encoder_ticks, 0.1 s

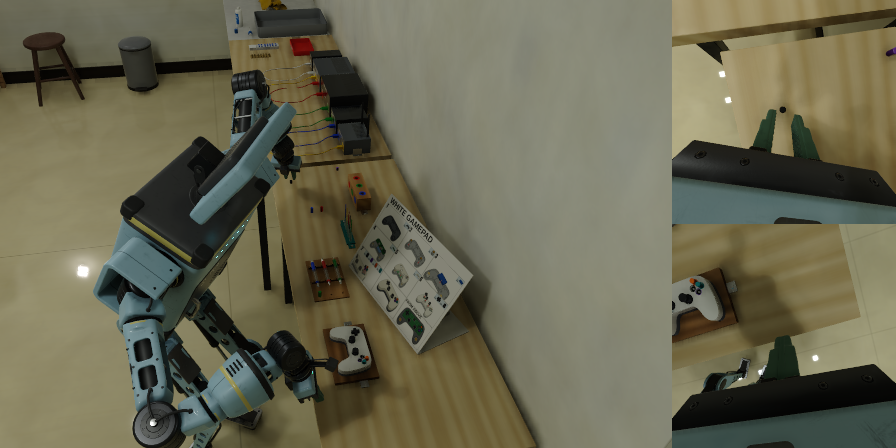R joints 86 51 -60 117 -115 85 29, 512 -215 124, 31 17 -93, 49 -87 0, 0. L joints 59 131 -112 112 -131 15 122, -19 718 47, -6 39 -92, 98 18 1, 23. Torso joints 407. Base. Camera 834 -958 1364, -28 72 -64, 93 38 2
3027,2629,1369,3379,742,3016,2379,0,2723,3543,771,3320,555,2221,3439,23,407,0,0,2048

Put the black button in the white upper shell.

3027,2628,1369,3379,742,3016,2380,0,2730,3538,765,3314,552,2222,3439,23,407,0,0,2048
